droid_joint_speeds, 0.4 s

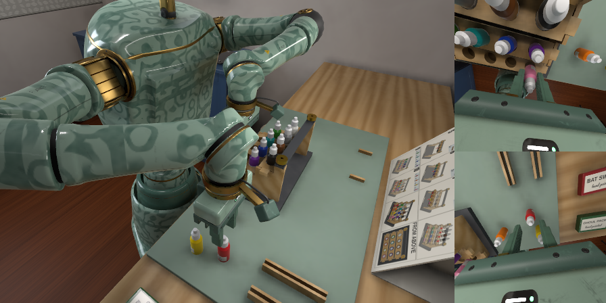R joints 127 60 -114 115 130 -99 81, 471 -293 928, 0 0 -100, 1 -100 0, 36. L joints 116 1 -96 105 131 -98 132, 373 -68 928, 0 0 -100, 1 -100 0, 24. Torso joints 228. Base. Camera 621 -536 1347, -40 67 -63, 85 53 2

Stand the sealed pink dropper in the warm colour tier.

[0.00, 0.00, 0.00, 0.00, 0.00, 0.00, 0.00, 0.67, 0.00, 0.01, 0.00, 0.01, -0.01, 0.01, 0.00, 0.83, 0.000, 0.000, 0.000, 0.000]
